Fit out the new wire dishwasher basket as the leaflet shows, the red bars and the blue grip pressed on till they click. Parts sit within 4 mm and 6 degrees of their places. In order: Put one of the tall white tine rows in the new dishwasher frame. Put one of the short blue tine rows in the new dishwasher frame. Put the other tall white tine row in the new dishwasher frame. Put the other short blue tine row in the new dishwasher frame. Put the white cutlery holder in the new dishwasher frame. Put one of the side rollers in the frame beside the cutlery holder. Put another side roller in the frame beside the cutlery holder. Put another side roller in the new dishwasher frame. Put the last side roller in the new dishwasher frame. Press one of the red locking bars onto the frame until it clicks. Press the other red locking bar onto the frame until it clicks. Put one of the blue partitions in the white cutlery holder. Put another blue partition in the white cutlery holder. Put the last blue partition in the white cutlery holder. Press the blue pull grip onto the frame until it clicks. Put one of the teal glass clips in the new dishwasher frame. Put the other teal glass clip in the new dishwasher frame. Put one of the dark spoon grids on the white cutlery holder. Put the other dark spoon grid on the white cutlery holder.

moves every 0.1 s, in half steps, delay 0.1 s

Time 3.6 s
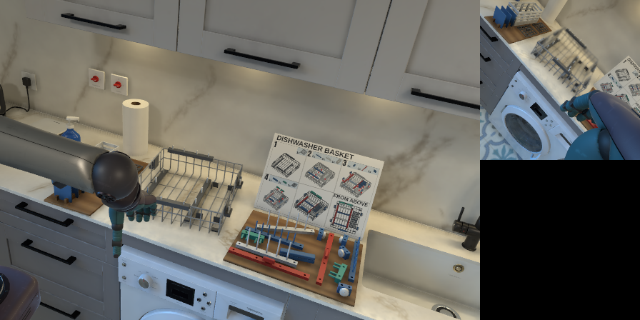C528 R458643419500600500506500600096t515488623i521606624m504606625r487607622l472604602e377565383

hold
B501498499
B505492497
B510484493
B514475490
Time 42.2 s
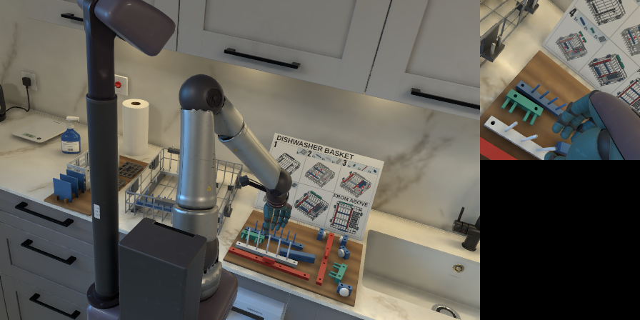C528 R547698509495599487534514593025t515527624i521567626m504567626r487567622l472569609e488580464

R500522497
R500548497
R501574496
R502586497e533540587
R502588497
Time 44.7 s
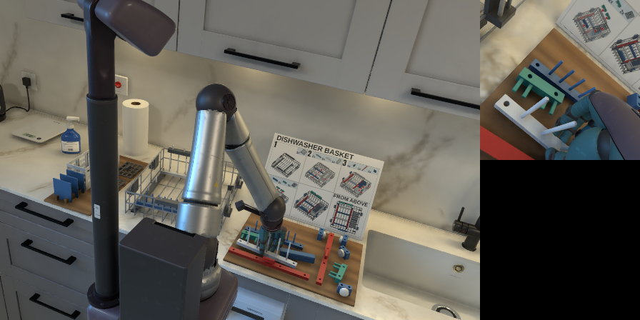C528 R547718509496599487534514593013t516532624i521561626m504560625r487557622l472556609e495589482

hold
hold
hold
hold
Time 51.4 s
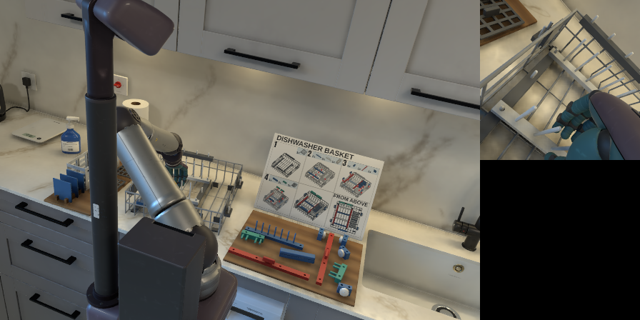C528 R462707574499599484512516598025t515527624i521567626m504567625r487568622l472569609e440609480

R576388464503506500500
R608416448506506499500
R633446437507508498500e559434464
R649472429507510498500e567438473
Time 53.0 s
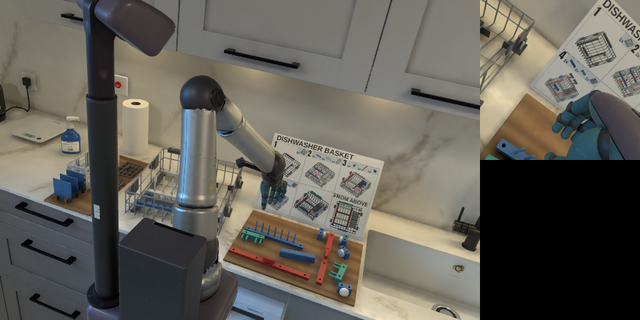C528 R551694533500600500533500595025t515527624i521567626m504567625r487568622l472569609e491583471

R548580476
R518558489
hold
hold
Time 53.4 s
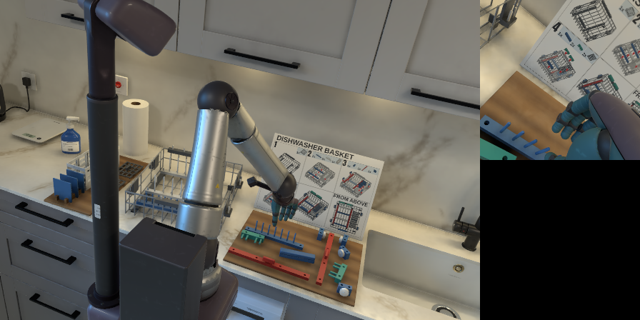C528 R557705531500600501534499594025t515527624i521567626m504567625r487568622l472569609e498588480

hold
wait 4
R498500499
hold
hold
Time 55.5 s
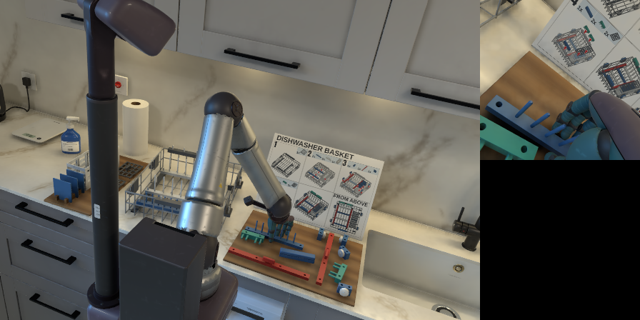C528 R557721530501600501534499594025t515527624i521567626m504567625r487568622l472569609e501598494

R501502498
Rt500505500i500494500m500494500r500495500l501494500
Rt500506500i500494500m500494500r500495500l501494500
Rt500507500i500494500m500494500r500495500l500494500
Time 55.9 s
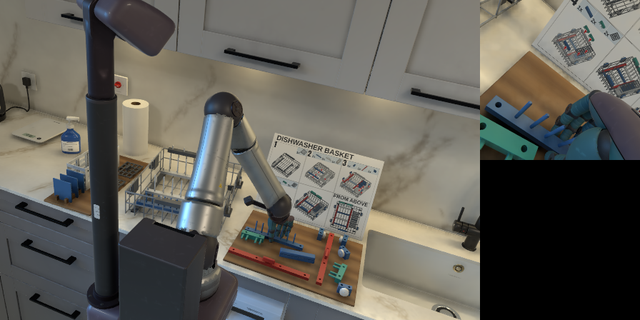C528 R557721530500600501534499594017t515529625i521560626m504560626r487561622l473561610e501598494

Rt500503499i500494499m500497499r500494500l500494500
Rt500508498i500497499r500494500
Rt501515495i499495498m500497498r500498499
Rt502522493i499493497m500496498r500497499
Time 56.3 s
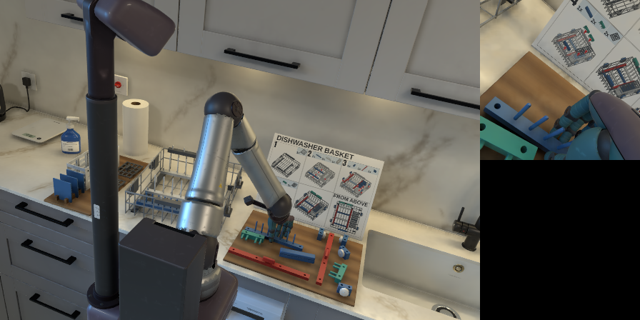C528 R557721531500600501534499594014t515529625i521558626m504558625r487556622l472556610e501598494

Rt502522493i499492497
R500500497i500490496l500499500
R500490497t501520494r501497499
R500478497
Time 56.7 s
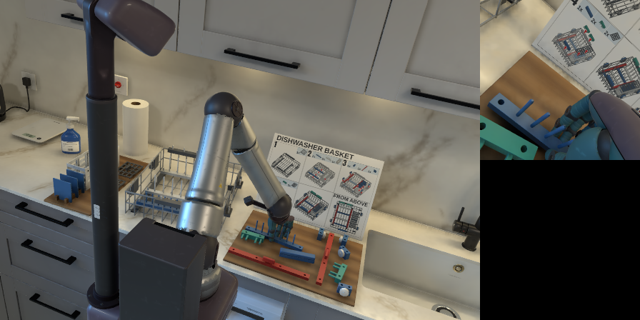C528 R557721531501600501534499594013t516531625i521559625m504558625r487557622l472555610e501598494

R501466498
R500462497
R501470498
hold
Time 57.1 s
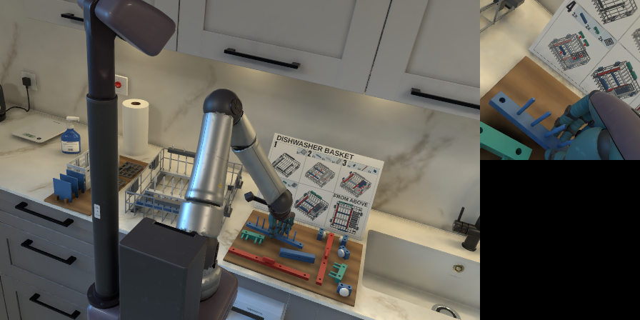C528 R557716531501600501534499594013t516531625i521559626m504558625r488557622l472554610e500594489

hold
hold
Rt499519494m501495498
hold
R498484499
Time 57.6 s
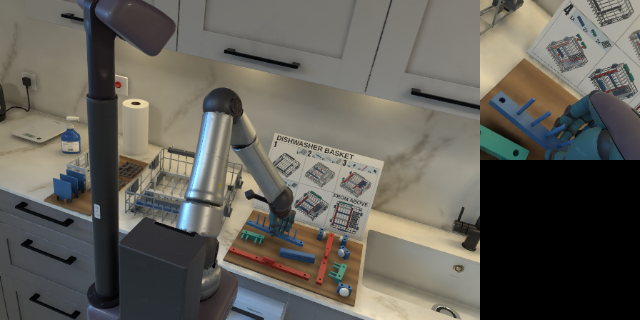C528 R557715531501600501534499594013t516531625i521559625m504558625r488557622l472554610e500594489

R498460499
R489424504
R475394514503498500500
R450386530501496498500
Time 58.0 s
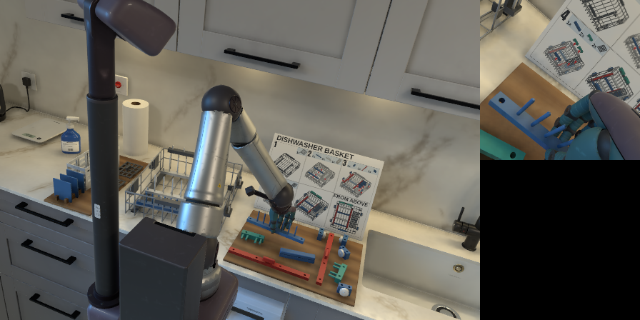C528 R556709531500600501534499594013t516531625i521559625m505558625r488557622l472554610e498588480

R423398550501494498500e442456417
R395428572500492500500e438476447
R374458586500492500500e435492477
R363482595500490500500e434506499
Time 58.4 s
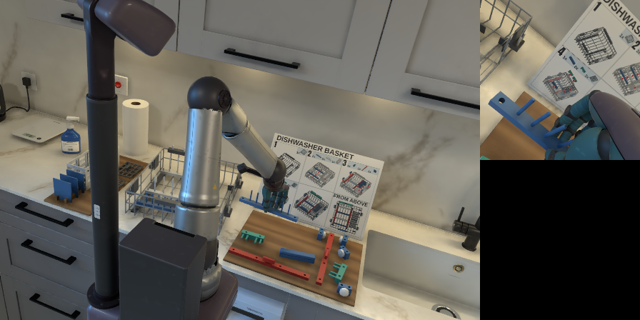C528 R544693540501600502531498595013t516531625i521559625m505558625r488557622l472554610e488582469

R356492598501490498500r500496498e429516515
R355498599501488498500e419524525
R353498598503488500500e410534531
R353498598502488501500e403542533
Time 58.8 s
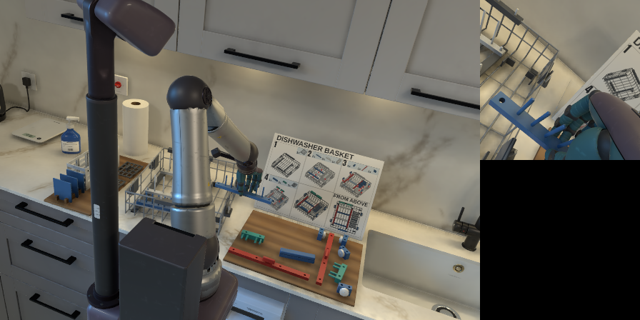C528 R521692556502600502525498597013t516531625i521559625m505558625r487556622l472554610e475585473

R353498598502490501500
R353498598500490500500
R353498598501490498500
R354502596501488498500e402576532
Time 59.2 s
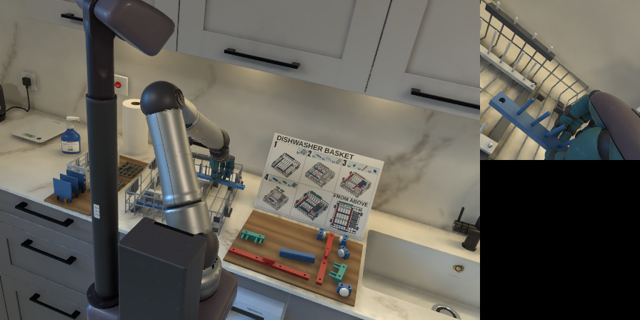C528 R497692573502600502519498598013t516531625i521559625m505558625r487556622l472554610e459594478

R357510596503488500500
R369536587502490501500t498519494m500496499
R389574573502492501500
R422600549500494500500
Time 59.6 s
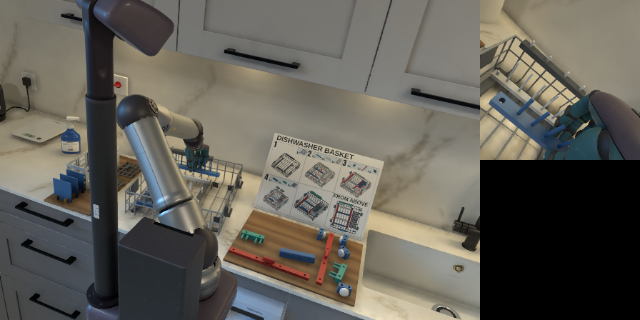C528 R474695588502600502513497599013t516531625i521559625m504558626r487556622l472554610e446608485

R455604527e480566545
R483580510
R497546500
hold
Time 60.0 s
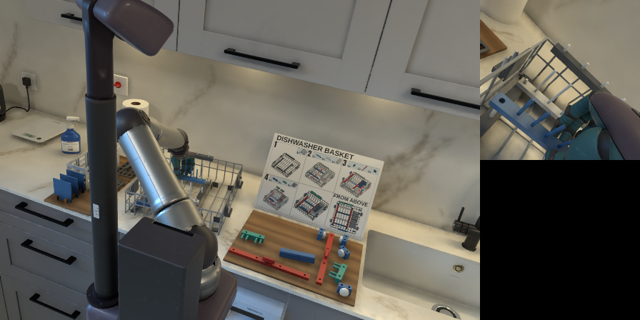C528 R466711594503600502511498599013t516531625i521559625m504558626r487556622l472554610e444616491

hold
hold
hold
hold
hold
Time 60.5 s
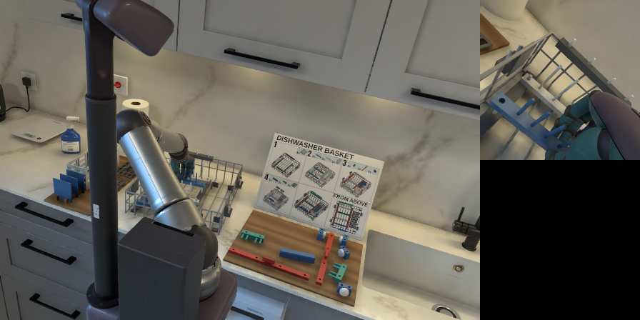C528 R466712594502600502511497599013t516531625i521559625m504558626r487556622l472554610e444616491

hold
R504496498
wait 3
R501502496503500500500
R501506496
R501512496504500501500
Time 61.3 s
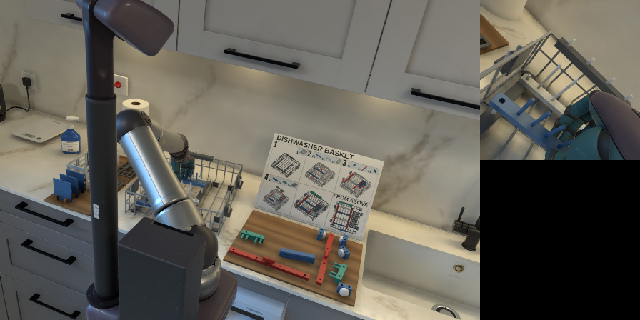C528 R466712594502600503511497599013t516531625i521559625m504558626r487556622l472554610e444616491

R502516497t497519494m500496498r501496498
hold
hold
R501502498
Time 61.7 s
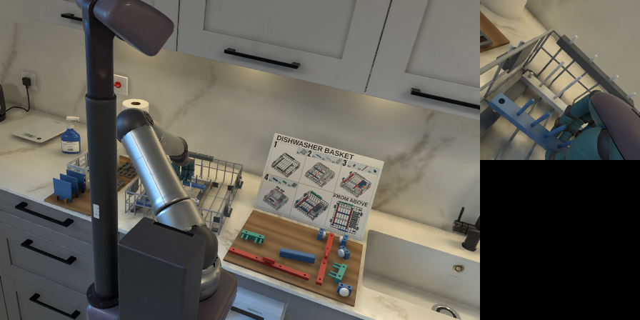C528 R466714594502600504511495599013t515530625i521559625m504558625r487556621l472554610e446616492

hold
hold
hold
R500506497
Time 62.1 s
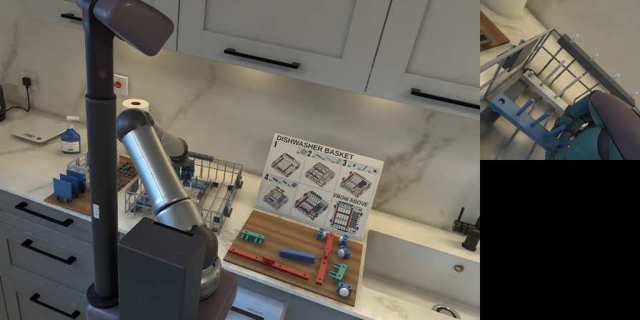C528 R466715594502600504511495599013t515530625i521559625m504558625r487556621l472554610e446616492

R501514498499500502500
R501522498r501497499
R502524497
R502516497
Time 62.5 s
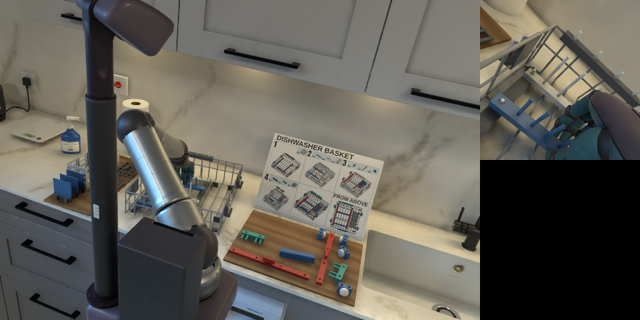C528 R466718594501600504511496599013t515530625i521559625m504558625r488556621l472554610e447617494

R502508497
hold
hold
Rt498514496i499492498m500497499r500498499
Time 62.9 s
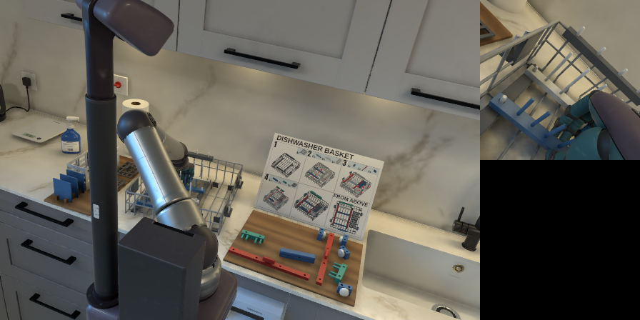C528 R466719594501600504511496599013t515531625i521559625m504558625r488556622l472554610e447617494

Rt499505499i500497499m500499500r500499500
Rt500499500i500501500m500501500r500501500l500501500
Rt500497500i500503500m500503500r500503500l500504500
Rt500495500i500505500m500505500r500505500l500506500
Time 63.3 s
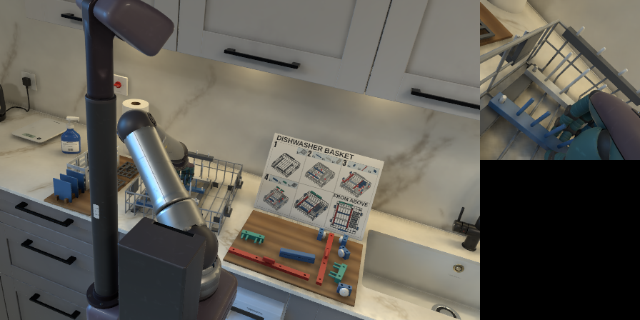C528 R466719594501600504511496599018t516528625i521561626m504560626r488559622l472557610e447617494

Rt499495500i500507500m500508500r500510500l500513500
Rt500499500i500505500r500508500l501509500
Rm500503500l500508500
hold
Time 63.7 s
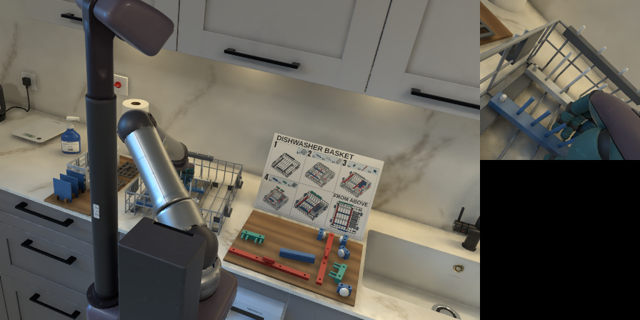C528 R466719594501600504511496599026t515526625i521567626m504567626r488567622l473568610e447617494

hold
R500494497t500501500
R501472496499500502500
R499444494
R495408484494502501500
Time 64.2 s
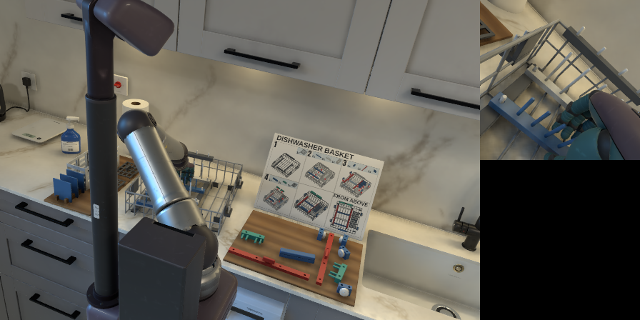C528 R466717594501600504511496599025t515526625i521567626m504567626r488568622l472570610e447616493

R487386468492502501500e464470441
R475374449486502502500
R467376433480504503500
R461382422475504504500
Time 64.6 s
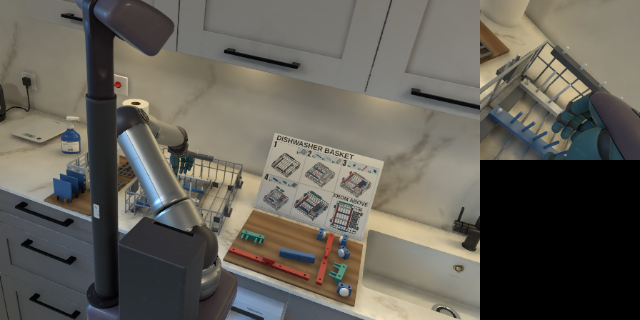C528 R463700589500600499512501599025t515527625i521567626m504567626r488568622l472570610e442610482

R458386415472504504500
R458388412472504504500e489460430
R458390409472504504500e494462434
R458390409472504504500e499466437
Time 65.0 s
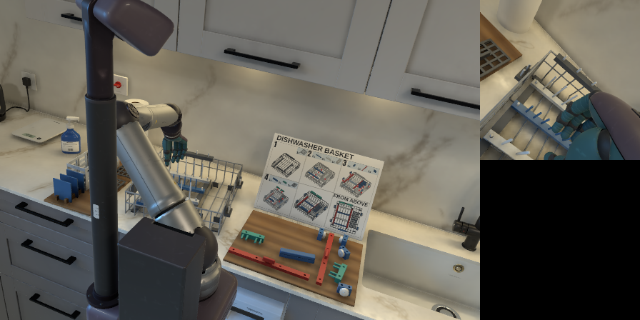C528 R456681575497599485514516598025t515527625i521567626m504567626r488568622l472570610e440603470

R456394411472504504500
R463406423476504502500
R469424437479502502500
R482450460
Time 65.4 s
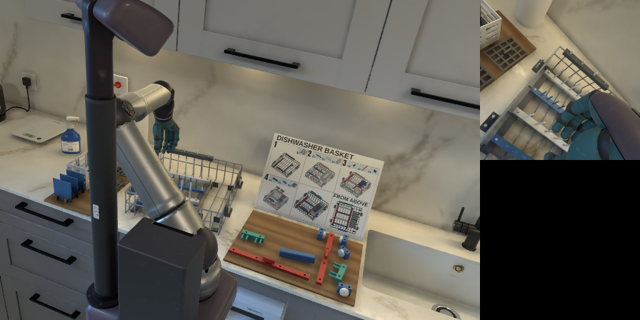C528 R449664560495595470516530594025t515527625i521567626m504567626r488568622l472570610e441597461

R491474478492500501500
hold
hold
hold
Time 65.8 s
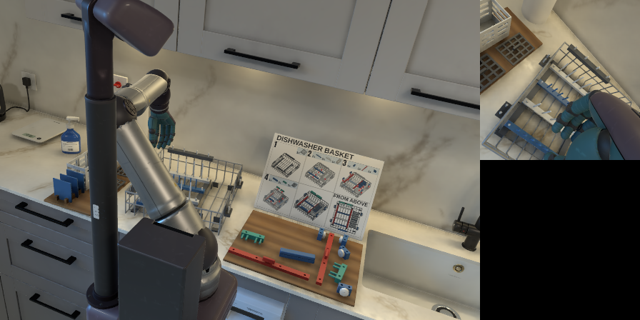C528 R448660557494594467516534593025t515527625i521567626m504567626r488568622l472570610e442596460

B500501500
B500507500
B500518500
B499531500
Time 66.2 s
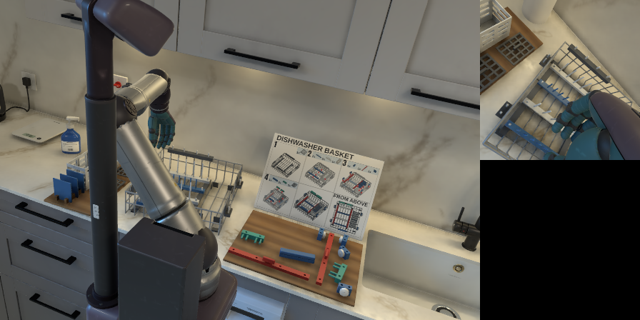C528 R447660558494594467516534593025t515527625i521567626m504567626r488568622l472570610e439597461

B499542500
B499551500
B499557500
B499560500
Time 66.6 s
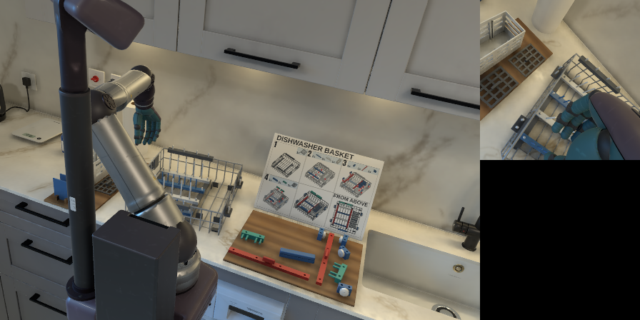C528 R429660564494594467516534593025t515527625i521567626m504567626r488568622l472570610e420597468

B499559500
B499555500
B499547500
B499538500
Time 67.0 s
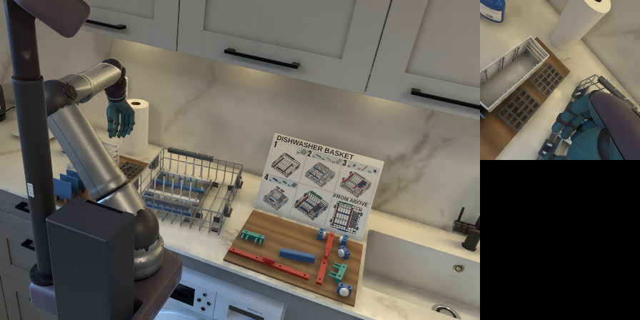C528 R406661571494594467516534593025t515527625i521567626m504567626r488568622l472570610e398596475

B499526500
B500513500
hold
hold
